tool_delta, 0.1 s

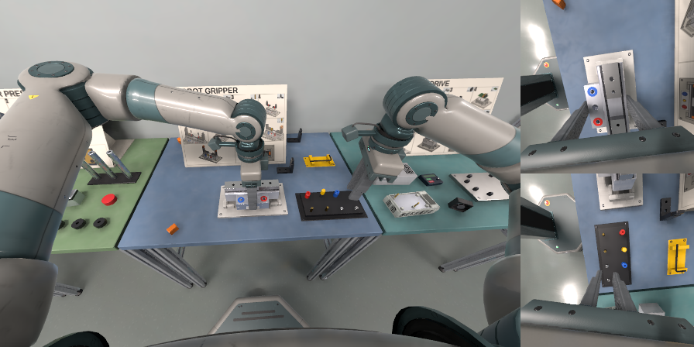R 267 401 297, 0 100 0, 20 0 98, 26. L -26 454 326, 0 100 0, -6 0 100, 83. Base. Camera 518, 0 74 67, 100 0 0

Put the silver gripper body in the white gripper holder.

R500500500 L500500503500500500490 B500500500
